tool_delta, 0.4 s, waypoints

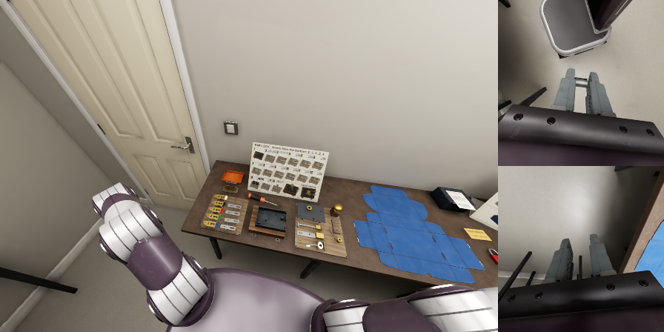R 603 735 33, 1 100 0, -8 0 100, 28. L -269 872 173, 31 91 -27, -66 0 -75, 20. Base. Camera 1743, 0 70 71, 100 0 0

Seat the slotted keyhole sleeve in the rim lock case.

R506549500498502499500 L438445370489488553491 B500500500
